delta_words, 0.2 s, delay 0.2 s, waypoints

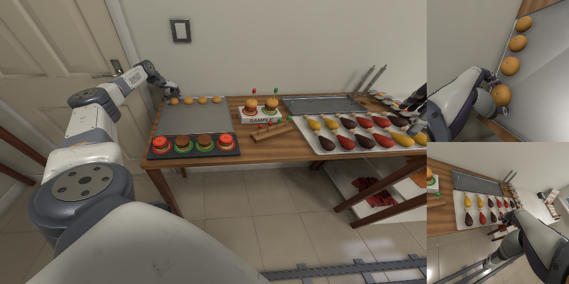R 460 209 276, 0 100 0, 61 0 79, 96, tips 15 -12 123, 21 106 124, 4 106 125, -13 107 122, -28 104 102. L -228 454 752, 0 100 0, -66 0 -75, 52, tips 15 -11 125, 23 -78 125, 6 -78 125, -10 -40 65, -21 -39 59. Base. Head 38 47. Camera 473, 0 73 68, 100 0 0

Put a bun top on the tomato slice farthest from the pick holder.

R away 1 L up 10 near 9 tipaway 0 close 17t500494500i500503500m500503499r500500496l501499496 E499500
